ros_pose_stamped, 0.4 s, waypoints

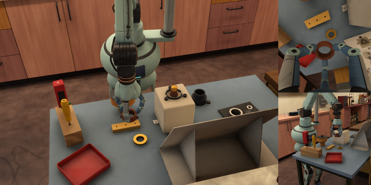R 508 -13 164, -1 0 -100, 65 76 -1, 50, tips 0 -32 146, 28 16 146, -29 18 146. Base. Camera 1325 11 886, -79 2 -61, 4 100 -3
pose: {position: {x: 0.5076, y: -0.0125, z: 0.1643}, orientation: {x: -0.346, y: -0.938, z: 0.002, w: 0.002}}
gripper: {position: 0.0496}
thumb: {thumb_x: 0.0000, thumb_y: -0.0323, thumb_z: 0.1464}
index: {index_x: 0.0277, index_y: 0.0163, index_z: 0.1463}
middle: {middle_x: -0.0290, middle_y: 0.0178, middle_z: 0.1465}
base: {forward: 0.0000, left: 0.0000, turn_left: 0.000}

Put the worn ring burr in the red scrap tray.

pose: {position: {x: 0.5840, y: -0.1267, z: 0.1162}, orientation: {x: -0.445, y: -0.895, z: 0.003, w: 0.000}}
gripper: {position: 0.0348}
thumb: {thumb_x: 0.0000, thumb_y: -0.0176, thumb_z: 0.1417}
index: {index_x: 0.0106, index_y: 0.0063, index_z: 0.1397}
middle: {middle_x: -0.0109, middle_y: 0.0065, middle_z: 0.1398}
base: {forward: -0.0002, left: -0.0001, turn_left: 0.000}
